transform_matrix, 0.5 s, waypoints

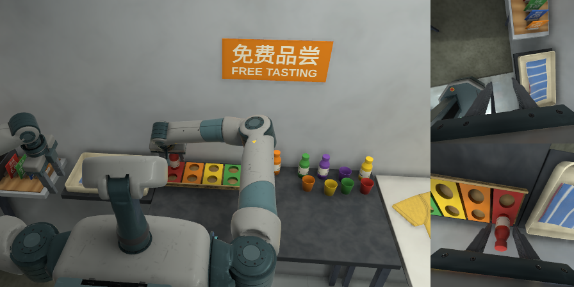R 719 65 65, 50 0 -87, 0 100 0, 60. L 438 400 188, 18 0 -98, 98 -1 18, 59. Base. Camera -409 -211 1076, 77 7 -63, 8 -100 -1
right matrix: -0.866 0.003 0.500 0.719 0.003 1.000 -0.001 0.065 -0.500 0.001 -0.866 0.065; gripper: 0.060
left matrix: 0.011 0.984 0.176 0.438 1.000 -0.011 -0.001 0.400 0.001 0.176 -0.984 0.188; gripper: 0.059
base: 0.000 0.000 0.000

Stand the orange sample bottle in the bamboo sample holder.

right matrix: -0.866 0.003 0.501 0.676 0.004 1.000 0.000 0.056 -0.501 0.002 -0.866 0.140
left matrix: 0.011 0.984 0.176 0.438 1.000 -0.012 0.000 0.400 0.002 0.176 -0.984 0.189
